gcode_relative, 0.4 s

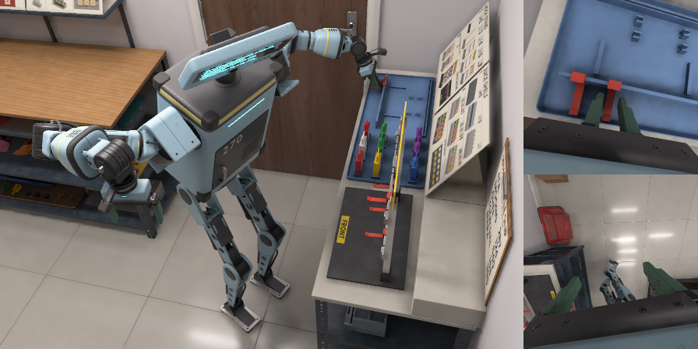R 220 -508 434, 0 -1 -100, -82 -57 1, 110. L 145 785 38, 41 19 -89, 41 -91 0, 26. Base. Camera 1125 -913 1448, -52 49 -70, 75 65 -10

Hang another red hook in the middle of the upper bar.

T2 G91 G1 X4.6 Y2.9 Z-10.9
